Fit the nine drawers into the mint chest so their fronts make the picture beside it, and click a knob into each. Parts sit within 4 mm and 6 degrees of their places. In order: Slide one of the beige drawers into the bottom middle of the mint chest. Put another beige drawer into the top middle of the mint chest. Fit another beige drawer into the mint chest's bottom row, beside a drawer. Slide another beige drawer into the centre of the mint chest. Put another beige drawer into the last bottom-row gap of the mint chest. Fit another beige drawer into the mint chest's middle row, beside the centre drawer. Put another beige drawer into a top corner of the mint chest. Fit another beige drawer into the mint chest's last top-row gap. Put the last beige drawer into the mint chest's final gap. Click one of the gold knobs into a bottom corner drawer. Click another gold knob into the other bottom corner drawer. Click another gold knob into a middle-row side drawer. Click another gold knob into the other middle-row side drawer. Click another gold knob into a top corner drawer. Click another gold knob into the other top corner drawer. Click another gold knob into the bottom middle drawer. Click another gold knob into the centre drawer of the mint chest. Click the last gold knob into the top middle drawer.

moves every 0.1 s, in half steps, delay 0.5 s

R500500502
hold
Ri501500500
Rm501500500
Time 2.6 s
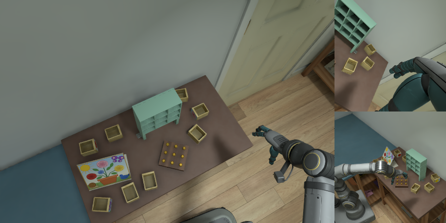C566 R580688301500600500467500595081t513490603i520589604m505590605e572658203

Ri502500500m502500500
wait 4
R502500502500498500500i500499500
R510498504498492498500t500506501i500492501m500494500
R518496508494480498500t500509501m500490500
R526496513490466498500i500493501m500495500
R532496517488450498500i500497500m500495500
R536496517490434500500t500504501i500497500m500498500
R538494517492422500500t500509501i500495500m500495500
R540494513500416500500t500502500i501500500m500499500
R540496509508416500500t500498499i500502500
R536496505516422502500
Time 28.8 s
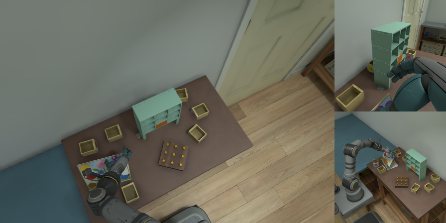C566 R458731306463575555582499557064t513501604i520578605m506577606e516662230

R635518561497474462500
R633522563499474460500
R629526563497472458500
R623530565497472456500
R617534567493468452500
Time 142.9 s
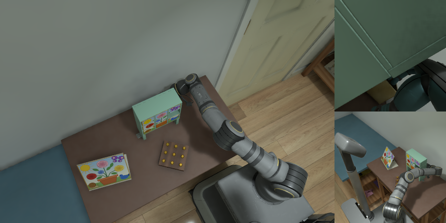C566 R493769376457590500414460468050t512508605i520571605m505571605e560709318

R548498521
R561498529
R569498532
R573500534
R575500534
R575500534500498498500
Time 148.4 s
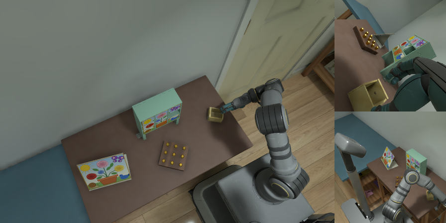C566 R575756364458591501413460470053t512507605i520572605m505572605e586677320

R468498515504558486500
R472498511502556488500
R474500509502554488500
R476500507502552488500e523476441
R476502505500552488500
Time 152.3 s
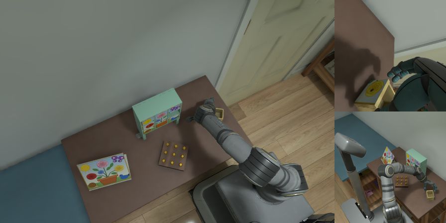C566 R558764365534594495515500599065t513501605i520578605m505578605e569674283

Ri500495500m500495500
Rt500500499i501500500m500499500
Rt500508500i500497500m500497499
Rt501517499i499494499m500494498
Rt501522498i499491499m500491498
Ri499491499
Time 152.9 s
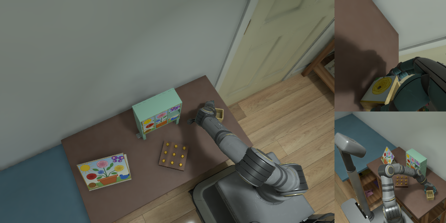C566 R559769365533594495516500599051t513506605i520569605m505569606e567676284

Rt501522497i499489499m500488498
hold
hold
R500486502498498500500
R500472500496496500500
R496466494488486498500
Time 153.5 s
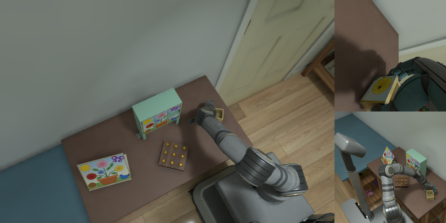C566 R559769365533594495516500599048t513508605i520568605m506568605e567676284

R492470486478472497500
R481472476466456497500
R471472467460442497500
R463470461460432499500
R457468459462426503500
R457468457466424507500
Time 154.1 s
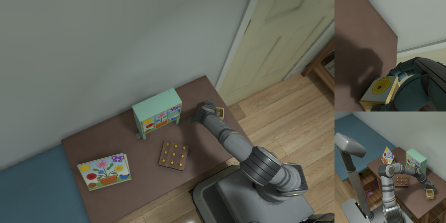C566 R559765364534594493511504599048t513508605i520568605m506568605e569673284

R455468455470422509500
R457468455476422511500
R457466455480422514500
R457466457486422518500
R457464457492424520500
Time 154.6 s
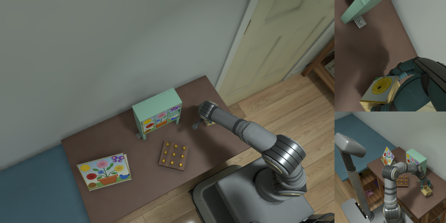C566 R552759356541590484466531589048t513508605i520568605m506568605e583665289

R457464459497424522500
R459464459501426522500
R459464461505428524500
R459464461509430526500
R461464463513432528500
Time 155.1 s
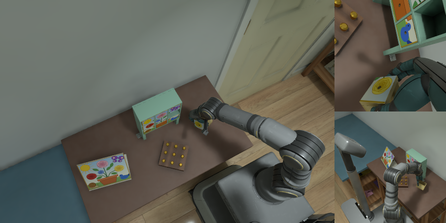C566 R542752346539592494421537549048t513508605i520568605m506568605e594661291

R463464465517434528500
R467464471519440528500
R471468477519446528500
R476472487519456526500
R482478498515466522500
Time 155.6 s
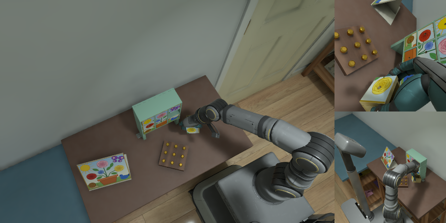C566 R532744338520597514402520500048t513508605i520568605m506568605e601659289

R486486510512478514500
R488492518506486508500
R492498518
hold
hold
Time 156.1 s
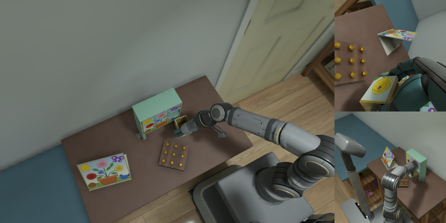C566 R524737333490595530408503461048t513508605i520568605m506568605e606658287

hold
hold
R496498508500504500500
R492496516
R487496524500504500500
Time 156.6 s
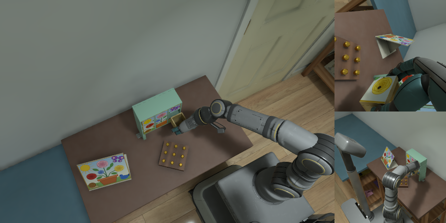C566 R521736336483593533411500454048t513508605i520568605m506568605e604658288

R487498528
R485498532
R483498534
R483500536
R485502534t500516498i500492499m499492498
R487502528t500506500i500497500m500497500
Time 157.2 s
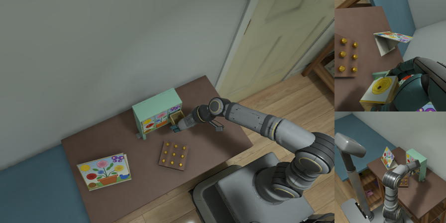C566 R520735338484593533410500456048t513508605i520568605m506568605e603658289

R492500520t500499500i500501500m500501500
R496498512t500499500i500502500m500501500
Rm500501500
hold
hold
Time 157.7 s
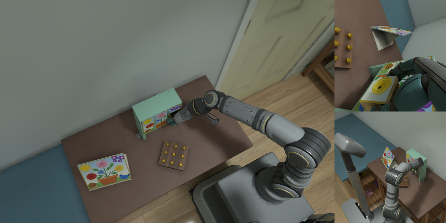C566 R516735345484593533410500456048t513508605i520568605m506568605e597660293

Rt500496500i500505500m500506500
Rt500495500m500507499
Rt500496500
Rt500500499m500502500
R504500494t500501500i500502500m500501500
R512500484t500501500i500502500
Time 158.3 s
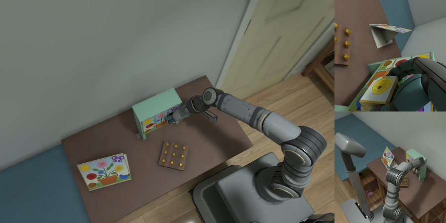C566 R515735347484593533410500456052t513505605i520570605m506570606e596661294

R519500470t500499500
R523498463
R527502469504500502500
R534506485512500506500
R536510505518498508500
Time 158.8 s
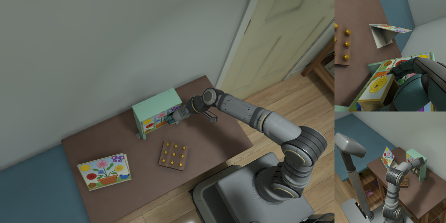C566 R515736346484593533410500456061t513502604i520575605m506577605e596661294

R531510523522498511500
R515508534518498508500
R499504542
R487502542
R485500536
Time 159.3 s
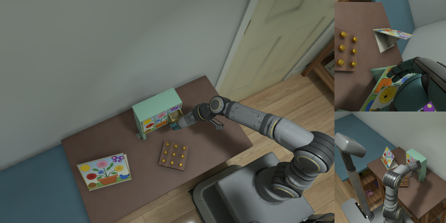C566 R521736341482591537410500456063t513502604i520576605m506577605e602658290

R489500526
R494500516
hold
R498498504
hold
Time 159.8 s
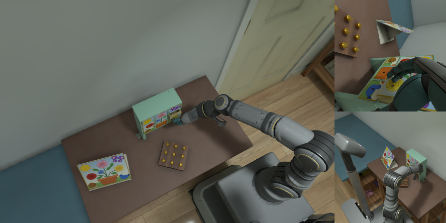C566 R523737347477586545411500455063t513502604i520576605m506577605e603658290

Rm499500500
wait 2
R508500490t500507500i500495500m499494500
R515500476500502500500t500512500i500489500m499489500
R517504462498514500500t500513500i500488500m500488500
R513510458494528500500t500512500i500488500m500488500
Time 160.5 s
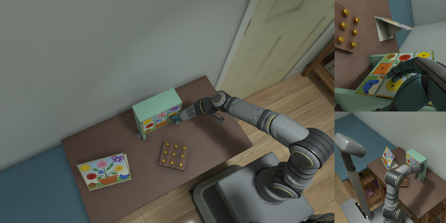C566 R521737351477586545411500455062t513502604i520576605m506577605e600659292

R507522454492544500500t500501500i500499500m500499500
R503530452492554502500t500508499i500497499m500497499
R501528458494552504500t500501500i500496500m500496500
R501520466496542506500t500503500m500495500
R501516476498534508500i499500500m500500501
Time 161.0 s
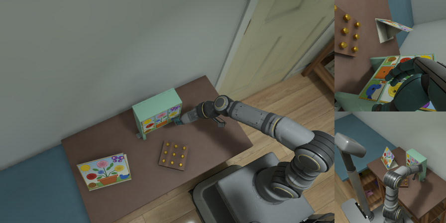C566 R523737347478586545410500457044t513511604i520567605m505568605e603658290

R498512480498526508500t501510498i499496499m500497499
R498510486498522506500t500502500i500499500m500499500e492500488
R498510488498518504500t500505499i500496499m500496499
R500514486498526506500t499497501i501500500m500500501
R501522470496544512500
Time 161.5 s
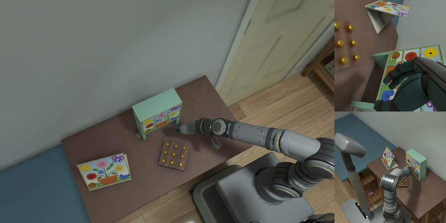C566 R524743337493588546400496493029t513518604i520560605m505560605e608657285

R499526458492558520500
R499528452489570526500
R499528452487576530500
R501526450483580532500
R501524448479582532500
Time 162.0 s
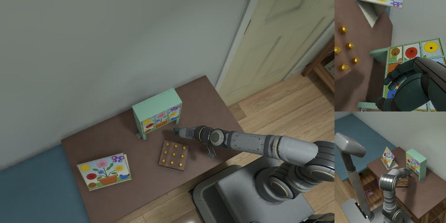C566 R524746334497589546401491511023t513522604i520557605m505558605e607657283

R503522448473584527500
R501518450468582521500
R501516452464582515500
R499512456464582511500
R497510458468584507500
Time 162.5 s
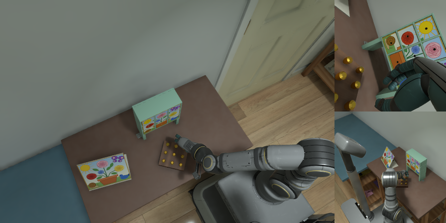C566 R523752323501593537425476562026t513520604i520558605m505559606e601658286

R495510464474582505500e445530533
R493508470482574506500e447532529
R492510480490562506500
R492512488496544506500
R494512494500528506500
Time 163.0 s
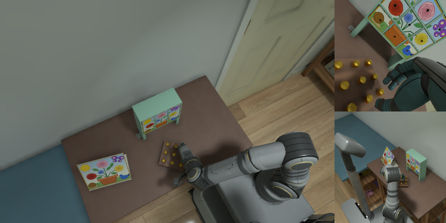C566 R523756312503599514474487596026t513520604i520558605m505559606e591662291

hold
hold
R502500502500500500500
hold
hold
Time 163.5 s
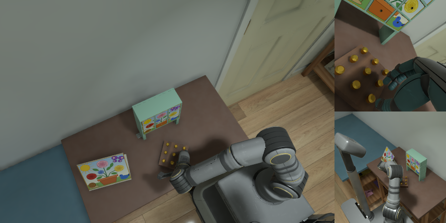C566 R521758305501600500527500596026t513520604i520558605m505559606e580668297

R500516500
R500534500t500503500i500499500m500496499
R500546500t500505500i500497500m500494499
R502542500m500494500
R502528502t500504500i500497500m500495500
Rt500504500i500497500m500495500
Rt500504500i500497501m500495500
